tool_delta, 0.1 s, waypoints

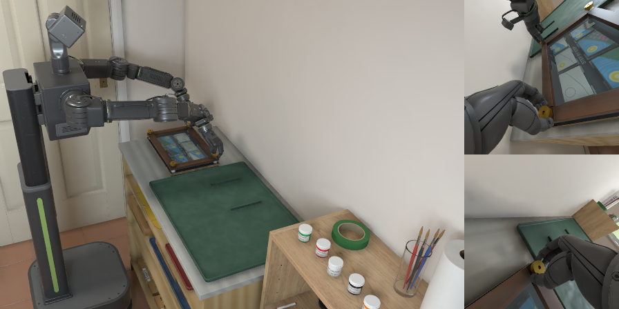R -13 1104 1798, 0 100 0, 78 0 -63, 19, tips 11 22 105, 20 55 105, 4 54 105, -9 36 47, -18 35 42. L -152 1104 2076, 0 100 0, -77 0 64, 19, tips 14 -23 104, 20 -55 105, 6 -55 105, -8 -36 47, -18 -35 43. Base. Camera 2000, 3 52 85, 100 -6 0

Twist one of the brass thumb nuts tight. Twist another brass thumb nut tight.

R500500500501499459502t500499499i499502500m500502500r501499501l501499501 L499500500500500458502t501501500i500498500m500498500r500501501l501501501 B500500500
